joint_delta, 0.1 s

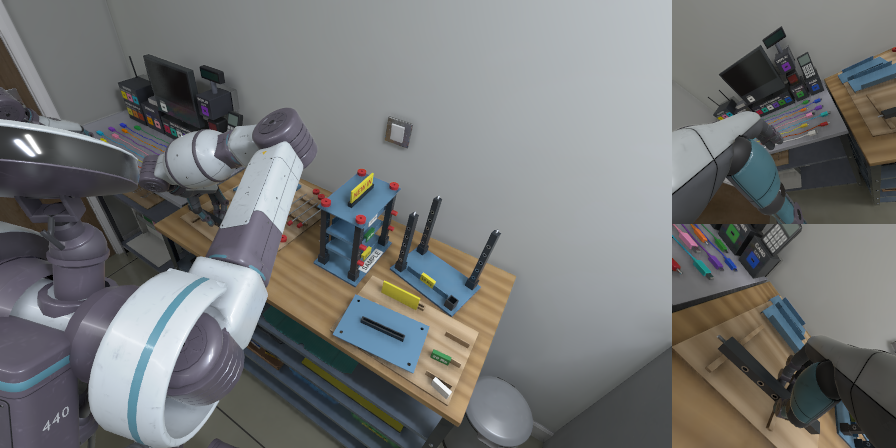R joints 131 -1 -115 98 74 -95 110, 646 139 77, -12 -31 -94, 95 -32 -1, 14, tips 22 40 153, 34 75 155, 9 75 155. L joints 57 103 -27 115 87 -53 24, 600 550 242, -1 0 -100, -100 0 1, 119, tips 21 14 152, 30 -130 154, 6 -130 154. Torso joints 432. Base. Camera -126 -452 890, 72 16 -67, 26 -96 5

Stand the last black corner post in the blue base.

R504526509527507501504486t501515496i499492498m500492497 L500500501502498499502500i500500500m500500500 B500500500
